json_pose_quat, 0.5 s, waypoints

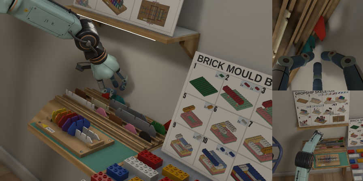R 665 164 837, 52 28 -80, 71 39 59, 16, tips 0 -16 147, 14 8 147, -14 8 146. Base. Camera 338 -958 1322, 31 87 -39, 95 -29 10
{"arm": {"position": [0.665, 0.164, 0.837], "rotation": [0.160, 0.485, 0.817, 0.268], "gripper": 0.016, "thumb": [0.000, -0.016, 0.147], "index": [0.014, 0.008, 0.147], "middle": [-0.014, 0.008, 0.146]}, "base": [0.000, 0.000, 0.000]}

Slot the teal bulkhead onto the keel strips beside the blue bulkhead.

{"arm": {"position": [0.666, 0.166, 0.809], "rotation": [0.128, 0.493, 0.832, 0.219]}}
